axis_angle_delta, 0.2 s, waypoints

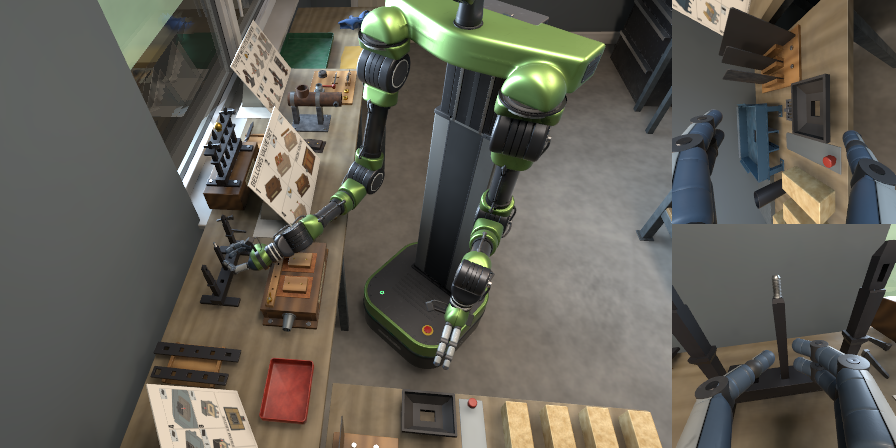R 690 -309 111, 53 -80 -28, -83 -56 3, 19, tips 0 -19 145, 12 17 146, -12 17 146. L 470 359 93, 78 28 -56, -50 -27 -83, 126, tips 0 75 145, 12 -74 147, -12 -74 147. Base. Camera 942 551 1214, -40 -50 -77, -73 68 -6

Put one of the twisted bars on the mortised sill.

right position: -3.9 2.8 1.4; rotation: 0.99 -0.17 -0.01 5.2; gripper: 2.0; thumb: 0.0 0.0 0.0; index: 0.0 0.0 0.0; middle: 0.0 0.0 0.0
left position: 0.0 0.0 0.0; index: 0.0 0.0 0.0; middle: 0.0 0.0 0.0
base: 0.0 0.0 0.0
